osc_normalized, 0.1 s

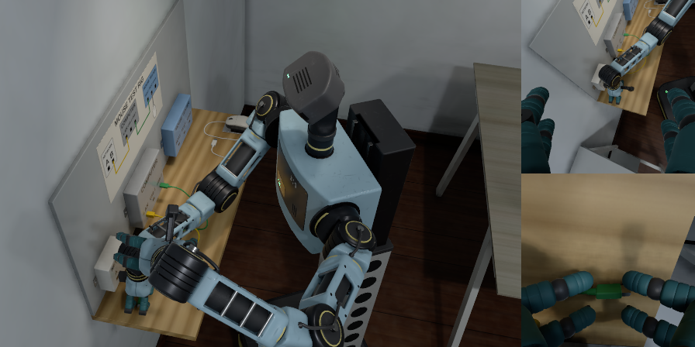R 527 8 12, 6 -3 -100, 40 92 0, 23, tips 19 -20 109, 19 19 109, -19 20 109, -19 -19 109. L 475 229 509, 7 -74 -67, -94 17 -29, 112, tips 19 66 131, 19 -66 131, -19 -66 131, -19 66 131. Base. Camera 505 857 1338, -24 -66 -72, -95 31 3

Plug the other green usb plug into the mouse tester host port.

[-0.027, 0.018, -0.022, 0.000, 0.000, 0.000, 0.59, 0.000, 0.000, 0.000, 0.000, 0.000, 0.000, 0.000, 0.000, 0.000, 0.000, 0.000, 0.000, 0.000, 0.000, 0.000, 0.000, 0.000, 0.000, -1.00, 0.000, 0.000, 0.000, 0.000, 0.000, 0.000, 0.000, 0.000, 0.000, 0.000, 0.000, 0.000, 0.000, 0.000, 0.000]
